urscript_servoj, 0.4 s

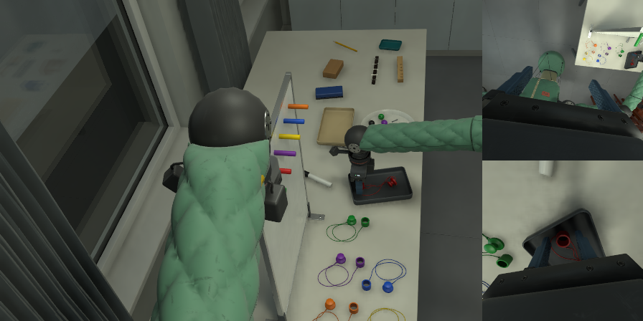R joints 8 86 -27 81 88 -71 -14, 579 -882 24, -1 0 -100, 12 -99 0, 48. L joints 144 18 -97 92 -38 98 -104, 534 -103 774, 0 0 -100, 0 -100 0, 110. Torso joints 658. Camera 315 247 1333, 38 -61 -70, -92 -36 -18
servoj([0.1428, 1.4949, -0.4683, 1.4179, 1.5356, -1.2372, -0.2379]) # right
rq_move(144) # right
servoj([2.5215, 0.3129, -1.6847, 1.6136, -0.6634, 1.7166, -1.8234]) # left
rq_move(0) # left
set_torso([0.658])

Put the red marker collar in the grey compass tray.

servoj([0.1407, 1.5188, -0.4649, 1.4316, 1.5551, -1.2412, -0.2349]) # right
servoj([2.5217, 0.3139, -1.6846, 1.6149, -0.6634, 1.7162, -1.8232]) # left
